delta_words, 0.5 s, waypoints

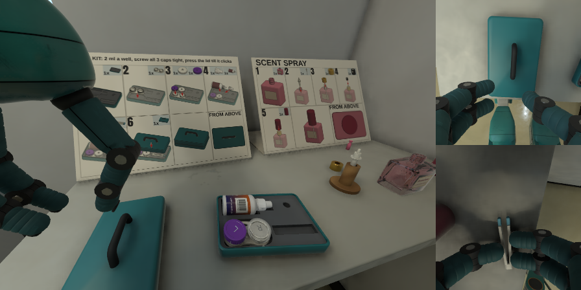R 529 210 212, 0 100 0, 42 0 -91, 5, tips 0 -13 130, 12 9 132, -12 9 132. L -126 100 93, -1 100 0, 97 1 23, 30, tips 0 24 146, 12 -23 147, -12 -23 147. Base. Head -14 26. Camera 217, 0 44 90, 100 0 0

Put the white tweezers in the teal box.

R down 1 close 5t500505497i500497498m500497498 L right 0 open 1t500500500i500501500m500501500 B500500500 E500499
